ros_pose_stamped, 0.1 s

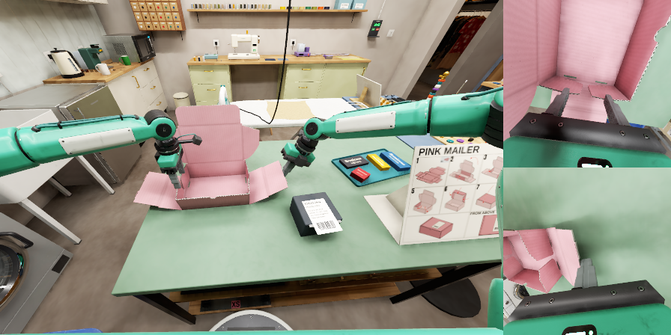R 620 -134 65, -4 42 -91, 8 -90 -42, 0. L 574 258 89, -2 1 -100, -99 -12 2, 68. Base. Head -1 41. Camera 138 -1 523, 75 -1 -66, -1 -100 0
right_pose: {position: {x: 0.6205, y: -0.1339, z: 0.0647}, orientation: {x: -0.975, y: -0.042, z: 0.009, w: 0.216}}
right_gripper: {position: 0.0000}
left_pose: {position: {x: 0.5739, y: 0.2582, z: 0.0889}, orientation: {x: 0.747, y: -0.665, z: -0.012, w: 0.004}}
left_gripper: {position: 0.0681}
base: {forward: 0.0000, left: 0.0000, turn_left: 0.000}
head: {pan: -0.009, tilt: 0.723}

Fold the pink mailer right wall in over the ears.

right_pose: {position: {x: 0.6187, y: -0.1090, z: 0.0968}, orientation: {x: -0.976, y: -0.042, z: 0.010, w: 0.212}}
right_gripper: {position: 0.0230}
left_pose: {position: {x: 0.5748, y: 0.2584, z: 0.0837}, orientation: {x: 0.747, y: -0.665, z: -0.014, w: 0.008}}
left_gripper: {position: 0.0688}
